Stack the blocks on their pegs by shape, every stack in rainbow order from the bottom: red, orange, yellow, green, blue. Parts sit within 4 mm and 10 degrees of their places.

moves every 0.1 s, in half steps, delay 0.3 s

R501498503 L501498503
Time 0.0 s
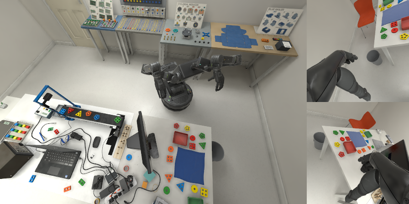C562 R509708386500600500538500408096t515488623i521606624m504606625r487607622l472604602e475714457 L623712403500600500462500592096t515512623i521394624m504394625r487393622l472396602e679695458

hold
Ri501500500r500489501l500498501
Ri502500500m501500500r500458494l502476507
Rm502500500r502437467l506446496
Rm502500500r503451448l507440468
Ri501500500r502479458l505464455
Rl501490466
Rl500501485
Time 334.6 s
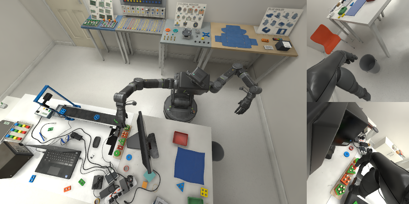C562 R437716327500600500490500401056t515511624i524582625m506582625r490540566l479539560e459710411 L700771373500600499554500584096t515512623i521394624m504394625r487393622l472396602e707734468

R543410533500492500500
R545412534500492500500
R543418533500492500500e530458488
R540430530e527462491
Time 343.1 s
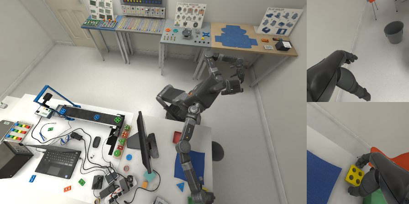C562 R587785200500600500596500474064t515507624i524586625m506587625r490540566l479539560e545735278 L722771459501600500459500591096t515512623i521394624m504394625r487393622l472396602e647734517

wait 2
Rt500506500i500494500m500495500
Rt500512500i500489500m500489500
Rt500512500i500488500m500488500
Rt500501500i500497500m500496500
Rt500505499m500501499r500500499l500500499
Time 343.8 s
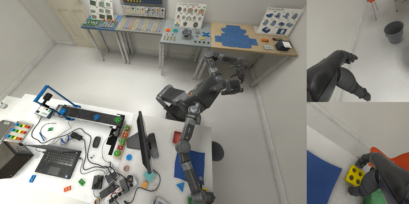C562 R587785200500600500596500474053t515513625i524581625m506582625r490540566l479539560e545735278 L722771459501600500459500591096t515512623i521394624m504394625r487393622l472396602e647734517

R500498500501498503500t501512498i499497499m500498499r500500497l500500497
Rt501516498i499494499m500496499l501500497
R502498501500500500500t501513498m500494499r500500497
Rt501515498i499490499m500491499r500500497l501501498
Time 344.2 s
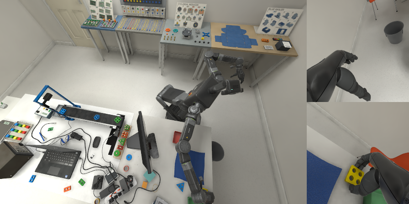C562 R587785200500600500596500474050t515514624i524579626m506579625r490540565l478539559e546734277 L722771459501600500459500591096t515512623i521394624m504394625r487393622l472396602e647734517

Rl501500498
Rr500500497l500500498
Rt501516498l500500498
R499496502r500501497l500500498
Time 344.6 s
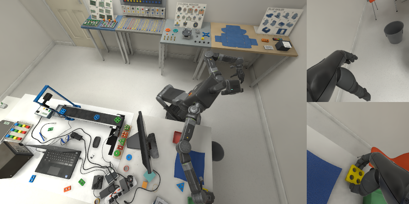C562 R587785200500600500597500474048t515516624i524578625m506579625r490540561l479540556e546734277 L722771459501600500459500591096t515512623i521394624m504394625r487393622l472396602e647734517

R499484502
R497468503l500501498
R483448506498504499500r499501498
R464432510498510499500
